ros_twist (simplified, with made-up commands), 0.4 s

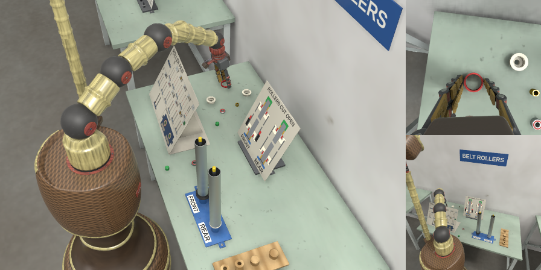R 466 724 24, 15 12 -98, 63 -78 0, 56. Base. Camera 691 -1049 1539, -13 67 -73, 99 16 -3

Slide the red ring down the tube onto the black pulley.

twist: {linear: {x: 0.001, y: 0.000, z: 0.000}, angular: {x: 0.00, y: 0.00, z: 0.00}}
gripper: {position: 0.038}
cmd_vel: {linear: {x: 0.000, y: 0.000}, angular: {z: 0.000}}
